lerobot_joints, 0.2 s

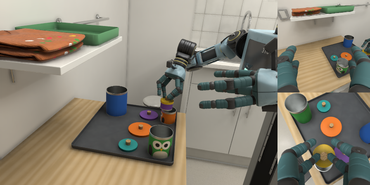R joints 40 45 -43 134 -124 86 -70, 426 -79 145, 38 39 -84, 72 -69 1, 30, tips 19 -23 131, 19 23 131, -19 15 130, -19 -15 130. L joints -15 42 54 138 98 -71 70, 413 314 336, 79 -55 -27, -58 -81 -5, 112, tips 19 66 131, 19 -66 131, -19 -66 131, -19 66 131. Torso joints 644. Base. Camera 612 739 499, -8 -92 -39, -100 6 6
{"right_j1.pos": 39.7, "right_j2.pos": 44.9, "right_j3.pos": -43.5, "right_j4.pos": 133.7, "right_j5.pos": -124.4, "right_j6.pos": 85.6, "right_j7.pos": -69.5, "right_grip.pos": 27, "right_thumb_x.pos": 18.6, "right_thumb_y.pos": -23.0, "right_thumb_z.pos": 131.0, "right_index_x.pos": 18.6, "right_index_y.pos": 23.1, "right_index_z.pos": 131.3, "right_middle_x.pos": -18.6, "right_middle_y.pos": 15.1, "right_middle_z.pos": 129.8, "right_ring_x.pos": -18.6, "right_ring_y.pos": -14.7, "right_ring_z.pos": 129.7, "left_j1.pos": -15.5, "left_j2.pos": 41.8, "left_j3.pos": 54.2, "left_j4.pos": 137.9, "left_j5.pos": 97.5, "left_j6.pos": -70.5, "left_j7.pos": 69.6, "left_grip.pos": 100, "left_thumb_x.pos": 18.6, "left_thumb_y.pos": 66.1, "left_thumb_z.pos": 131.0, "left_index_x.pos": 18.6, "left_index_y.pos": -66.1, "left_index_z.pos": 131.0, "left_middle_x.pos": -18.6, "left_middle_y.pos": -66.1, "left_middle_z.pos": 131.0, "left_ring_x.pos": -18.6, "left_ring_y.pos": 66.1, "left_ring_z.pos": 131.0, "t1.pos": 644.1, "forward.pos": 0.0, "left.pos": 0.0, "turn_left.pos": 0.0}

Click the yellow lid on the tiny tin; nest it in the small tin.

{"right_j1.pos": 34.2, "right_j2.pos": 50.9, "right_j3.pos": -42.1, "right_j4.pos": 137.7, "right_j5.pos": -124.8, "right_j6.pos": 81.6, "right_j7.pos": -70.0, "right_grip.pos": 26, "right_thumb_x.pos": 18.6, "right_thumb_y.pos": -22.7, "right_thumb_z.pos": 131.3, "right_index_x.pos": 18.6, "right_index_y.pos": 23.2, "right_index_z.pos": 131.6, "right_middle_x.pos": -18.6, "right_middle_y.pos": 2.5, "right_middle_z.pos": 125.1, "right_ring_x.pos": -18.6, "right_ring_y.pos": -2.4, "right_ring_z.pos": 125.1, "left_j1.pos": -15.5, "left_j2.pos": 41.9, "left_j3.pos": 54.1, "left_j4.pos": 137.9, "left_j5.pos": 97.4, "left_j6.pos": -70.5, "left_j7.pos": 69.6, "left_grip.pos": 100, "left_thumb_x.pos": 18.6, "left_thumb_y.pos": 66.1, "left_thumb_z.pos": 131.0, "left_index_x.pos": 18.6, "left_index_y.pos": -66.2, "left_index_z.pos": 131.0, "left_middle_x.pos": -18.6, "left_middle_y.pos": -66.2, "left_middle_z.pos": 131.0, "left_ring_x.pos": -18.6, "left_ring_y.pos": 66.2, "left_ring_z.pos": 131.0, "t1.pos": 644.1, "forward.pos": 0.0, "left.pos": 0.0, "turn_left.pos": 0.0}
